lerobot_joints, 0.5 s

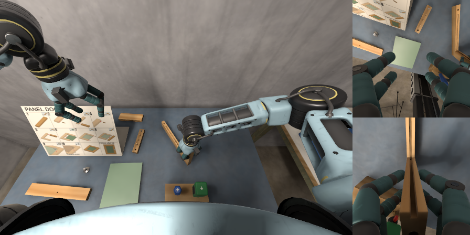R joints 83 27 -113 117 -109 71 -27, 330 -56 145, 0 -1 -100, 52 -85 1, 17, tips 19 -16 130, 19 17 131, -19 17 131, -19 -16 131. L joints 104 73 -82 126 -74 105 -17, 363 267 412, -1 0 -100, 30 -95 0, 47, tips 19 31 131, 19 -32 131, -19 -33 131, -19 32 131. Torso joints 832. Base. Head 0 55. Camera 126 1 721, 57 0 -82, 0 -100 0
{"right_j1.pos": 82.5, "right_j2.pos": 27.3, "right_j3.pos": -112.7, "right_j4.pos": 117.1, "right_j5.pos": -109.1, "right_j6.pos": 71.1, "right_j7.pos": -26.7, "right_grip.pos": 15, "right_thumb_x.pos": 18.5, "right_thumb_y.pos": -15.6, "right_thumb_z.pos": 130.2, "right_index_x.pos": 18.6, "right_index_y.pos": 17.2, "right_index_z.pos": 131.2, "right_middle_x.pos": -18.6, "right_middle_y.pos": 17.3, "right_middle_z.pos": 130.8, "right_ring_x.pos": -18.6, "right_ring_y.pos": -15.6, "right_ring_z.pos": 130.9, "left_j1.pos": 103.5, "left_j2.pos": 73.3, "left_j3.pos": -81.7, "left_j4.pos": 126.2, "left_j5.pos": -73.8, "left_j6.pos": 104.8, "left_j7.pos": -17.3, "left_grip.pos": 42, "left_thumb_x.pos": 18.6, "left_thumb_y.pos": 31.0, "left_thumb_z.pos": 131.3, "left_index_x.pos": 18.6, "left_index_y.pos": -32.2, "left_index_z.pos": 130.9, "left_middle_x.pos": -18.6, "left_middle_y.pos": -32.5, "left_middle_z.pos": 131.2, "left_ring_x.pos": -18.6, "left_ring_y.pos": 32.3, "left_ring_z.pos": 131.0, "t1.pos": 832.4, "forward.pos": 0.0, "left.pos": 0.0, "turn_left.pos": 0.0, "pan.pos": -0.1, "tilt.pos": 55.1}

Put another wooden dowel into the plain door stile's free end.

{"right_j1.pos": 89.4, "right_j2.pos": 30.2, "right_j3.pos": -106.4, "right_j4.pos": 123.1, "right_j5.pos": -100.1, "right_j6.pos": 77.1, "right_j7.pos": -27.0, "right_grip.pos": 32, "right_thumb_x.pos": 18.5, "right_thumb_y.pos": -26.2, "right_thumb_z.pos": 131.2, "right_index_x.pos": 18.6, "right_index_y.pos": 26.0, "right_index_z.pos": 131.2, "right_middle_x.pos": -18.6, "right_middle_y.pos": 26.1, "right_middle_z.pos": 130.8, "right_ring_x.pos": -18.6, "right_ring_y.pos": -26.2, "right_ring_z.pos": 131.0, "left_j1.pos": 89.9, "left_j2.pos": 71.5, "left_j3.pos": -96.5, "left_j4.pos": 127.5, "left_j5.pos": -94.2, "left_j6.pos": 84.6, "left_j7.pos": -27.3, "left_grip.pos": 18, "left_thumb_x.pos": 18.6, "left_thumb_y.pos": 15.0, "left_thumb_z.pos": 128.7, "left_index_x.pos": 18.6, "left_index_y.pos": -13.9, "left_index_z.pos": 127.4, "left_middle_x.pos": -18.6, "left_middle_y.pos": -13.2, "left_middle_z.pos": 127.6, "left_ring_x.pos": -18.6, "left_ring_y.pos": 13.4, "left_ring_z.pos": 127.5, "t1.pos": 831.7, "forward.pos": 0.0, "left.pos": 0.0, "turn_left.pos": 0.0, "pan.pos": 0.1, "tilt.pos": 55.1}
